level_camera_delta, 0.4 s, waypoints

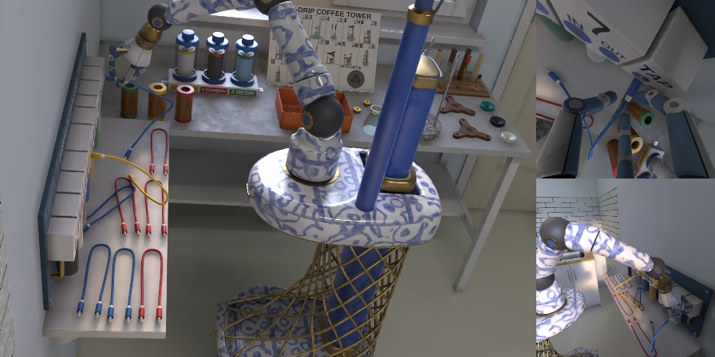R -287 1064 1851, -44 89 11, -14 -18 97, 33, tips 0 -23 147, 20 12 147, -23 12 147. Base. Camera 1253, 9 59 80, 99 -14 0

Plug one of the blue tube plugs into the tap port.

R497501499520463528498t500500500i500500500m503500499 B500500500
